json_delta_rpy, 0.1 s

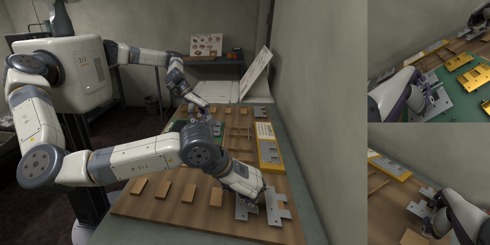R 704 -298 885, -2 24 -97, 100 5 -1, 17, tips 17 25 107, 17 70 108, 6 43 74, -10 40 66, -22 39 59. L 543 42 902, 7 -25 -97, -99 7 -9, 0, tips 18 -38 107, 19 -52 109, 7 -45 63, -10 -42 56, -22 -42 51. Base. Camera 669 -704 1296, -23 86 -45, 97 22 -6

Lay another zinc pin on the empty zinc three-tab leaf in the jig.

{}
